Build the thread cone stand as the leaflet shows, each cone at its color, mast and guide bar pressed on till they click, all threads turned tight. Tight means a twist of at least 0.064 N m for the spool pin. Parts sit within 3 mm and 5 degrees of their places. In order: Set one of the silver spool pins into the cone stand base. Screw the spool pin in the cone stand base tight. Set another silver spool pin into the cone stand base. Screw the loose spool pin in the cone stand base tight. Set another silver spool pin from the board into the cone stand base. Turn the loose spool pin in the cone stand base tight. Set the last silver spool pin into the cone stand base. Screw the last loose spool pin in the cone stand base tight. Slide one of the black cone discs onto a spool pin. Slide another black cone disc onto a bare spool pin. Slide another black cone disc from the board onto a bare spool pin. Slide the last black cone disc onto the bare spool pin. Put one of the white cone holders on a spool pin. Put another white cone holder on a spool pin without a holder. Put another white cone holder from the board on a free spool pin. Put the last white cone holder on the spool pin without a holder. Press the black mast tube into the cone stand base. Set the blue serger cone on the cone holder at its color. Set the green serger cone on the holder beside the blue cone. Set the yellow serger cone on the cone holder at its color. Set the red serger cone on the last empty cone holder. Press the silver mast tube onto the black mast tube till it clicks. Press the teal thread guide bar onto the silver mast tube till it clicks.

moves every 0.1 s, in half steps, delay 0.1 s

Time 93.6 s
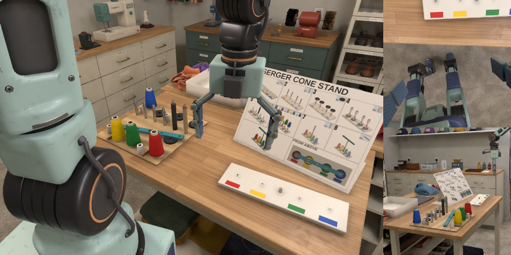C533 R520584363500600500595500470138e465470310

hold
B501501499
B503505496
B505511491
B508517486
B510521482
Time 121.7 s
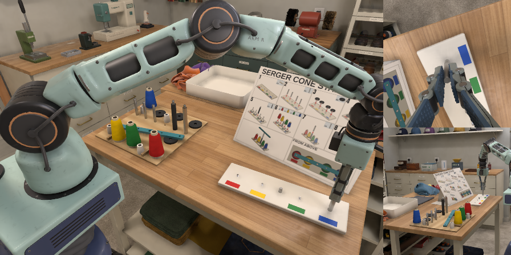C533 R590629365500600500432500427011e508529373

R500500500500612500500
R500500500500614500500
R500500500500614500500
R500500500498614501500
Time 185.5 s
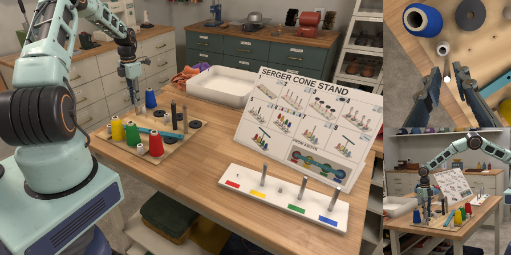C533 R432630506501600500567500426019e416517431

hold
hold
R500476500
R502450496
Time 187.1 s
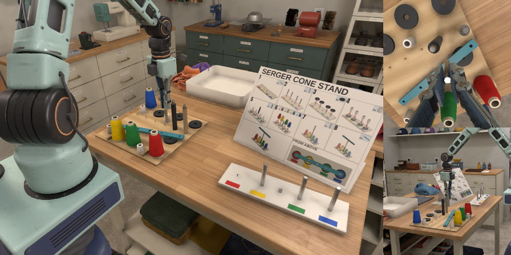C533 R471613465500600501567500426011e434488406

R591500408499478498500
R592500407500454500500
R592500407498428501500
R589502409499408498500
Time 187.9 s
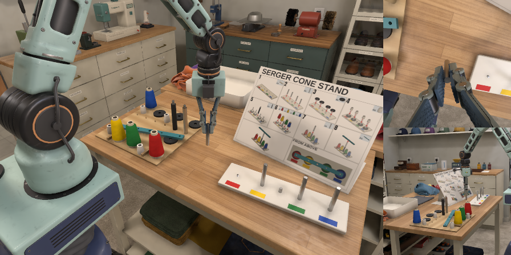C533 R509614424500600500600500495011e458483388

R582522417500400500500
R574536426499402498500
R548546452500416497500
R521542478500438497500
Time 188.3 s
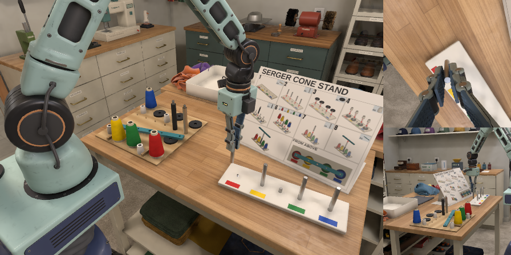C533 R530619403500600500570500571011e472487378

R505524493499466498500
R500508500500488500500
hold
hold
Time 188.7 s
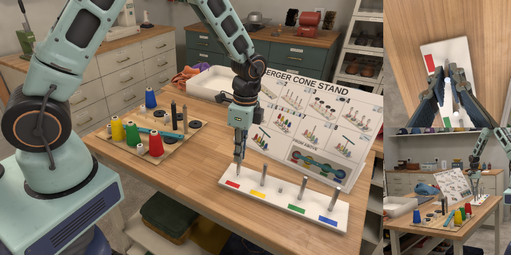C533 R532625400500600500546500589011e478490376

hold
R500502500
R500506500
R500510500
R500510500
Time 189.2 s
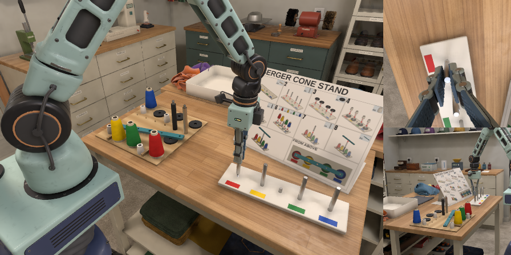C533 R532625400500600500546500589011e478490376

R500510500
R499508498
R499506498
R500502500
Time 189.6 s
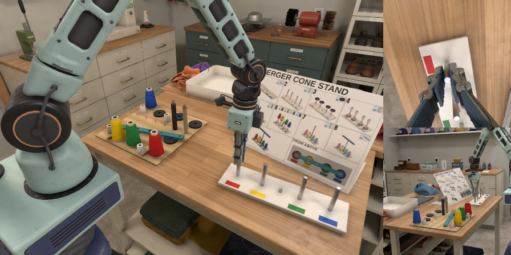C533 R532628400500600500546500589011e479491376

R500500500
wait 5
R503500500499548498500
R503500500500596500500
R503500500500614500500
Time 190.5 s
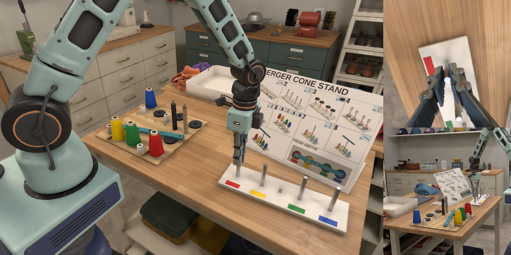C533 R532628400500600500558500582011e479491377

R503500500500616500500
R502500499499616498500
R502500499497616500500
R502500499498614501500e481510543
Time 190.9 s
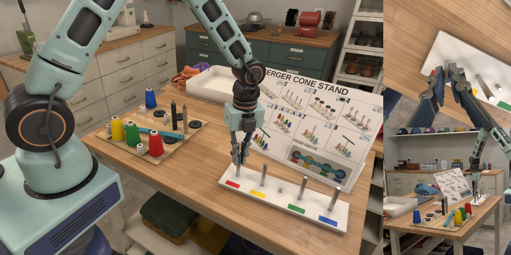C533 R532628400500600500600500509011e476492384

R502500499500616500500
R502500499500614500500
R502500499500614500500
R500500497500616500500
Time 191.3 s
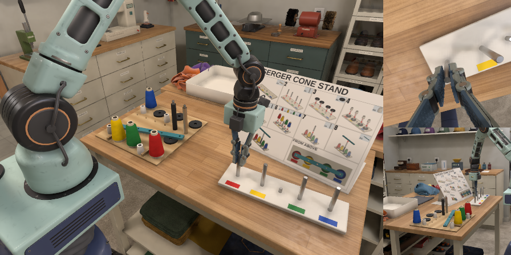C533 R533628400500600500572500431011e472494392

R500500497498616501500e482518545
R500500497498614501500
R499500498497616500500
R499500498499616498500
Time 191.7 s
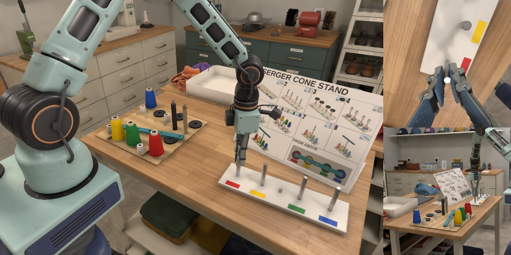C533 R533628400500600500505500400011e469497401

R499500498500616500500
R499500498500614500500
R499500498498614501500e481530543
R497500500498614501500
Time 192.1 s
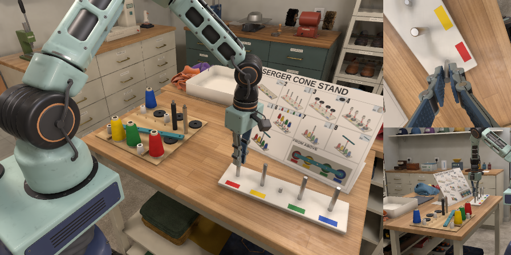C533 R532628399500600500420500440011e465501408

R497500500497616500500
R497500500499616498500
R498500501500608500510e485532532
R500500500500572500500
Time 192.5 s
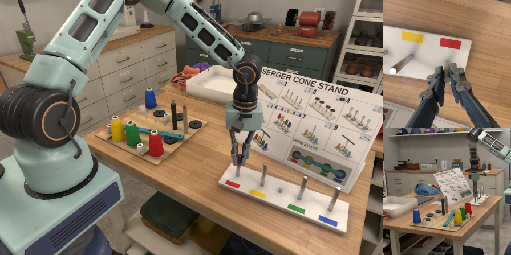C533 R532628399500600499401500510011e461508417

R500502500500520500500
R500502500500458500500
R502500499500410500500
R502500499500388500500
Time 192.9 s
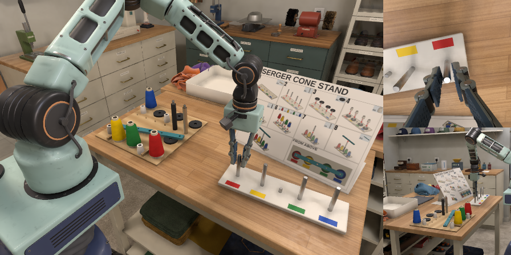C533 R532628399500600500408500538021e461509418

R500500500500384500500e514472469
R501500502500384500500
R500500500500386500500
R500498500500384500500
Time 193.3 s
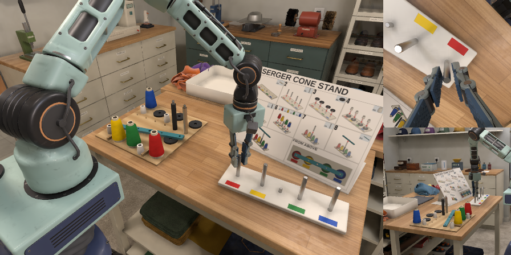C533 R532628399500600500410500456021e464503411

R500498500500386500500
R501500502500386500500e515480468
R501500502500386500500
R500500503500384500500
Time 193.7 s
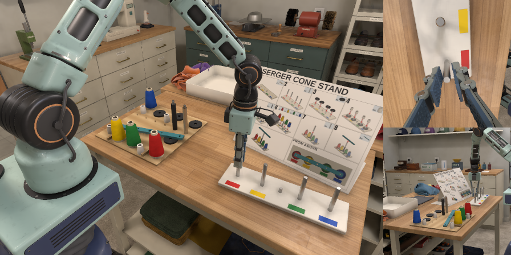C533 R532628399500600500474500403021e468498403

R500500500500384500500
R500500500500386500500
R500500500500384500500
R500498500500386500500e514490466
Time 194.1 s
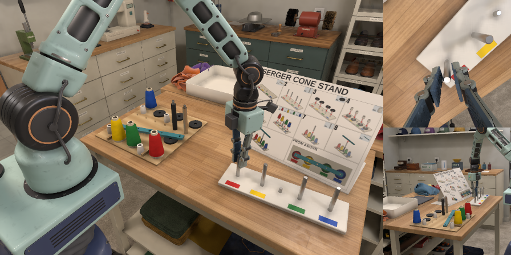C533 R532628400501600500557499418021e472494395

R499500498500386500500
R500500500500384500500
R500500500500384500500
R500500500500388500500
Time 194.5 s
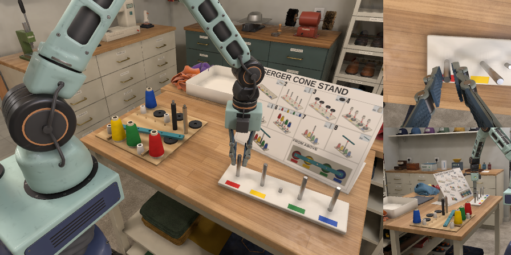C533 R532628400501600500600499490021e475492387

R500500500500386500500
R500500500500384500500e515498470
R500500500500394500486
R500500500500432500500
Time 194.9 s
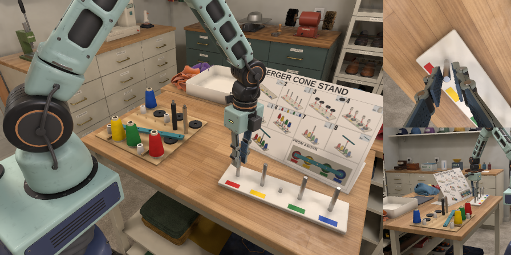C533 R533628400501600500573500569021e478491379

R500500500500480500500
R500500500500544500500
R500500500500594500500
R500500500500614500500
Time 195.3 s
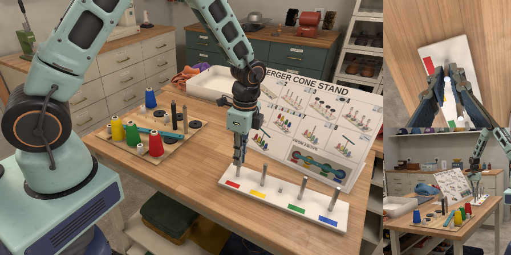C533 R532628400500600500560500580011e479491378

R500500500500618500500
R500500500500618500500
R500500500500616500500e479508542
R500500500500616500500
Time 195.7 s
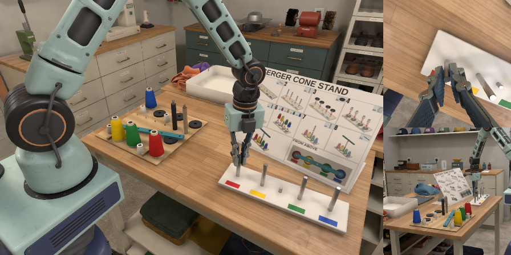C533 R532628400500600500600500506011e476492385

R500500500498616501500
R500500500498614501500
R500500500500614500500
R500500500500614500500
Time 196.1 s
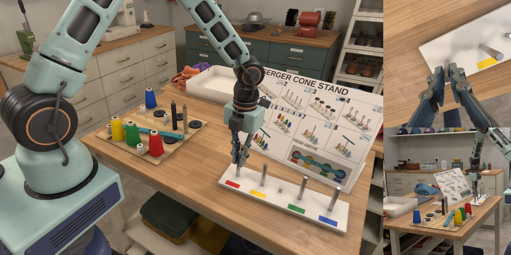C533 R532628400500600500577500436011e472494393

R500500500500614500500e481518543
R500500500498616501500
R500500500498614501500
R500500500499616498500
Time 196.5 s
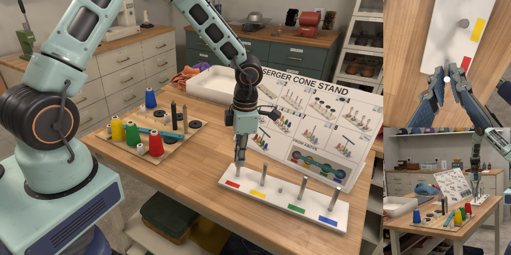C533 R532628400500600500491500400011e468498402

R500500500499614498500
R500500500500616500500
R502500499500616500500e484530541
R500500500498616501500
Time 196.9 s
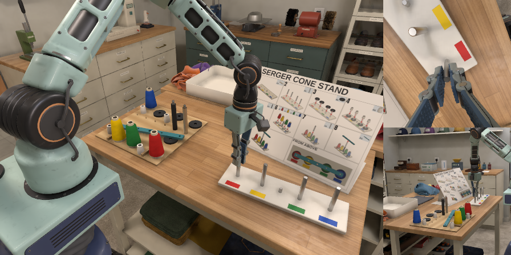C533 R532628400500600500418500442011e465502409

R500500500498614501500
R500500500499614498500
R500500500499606498500e483532534
R500500500500568500500
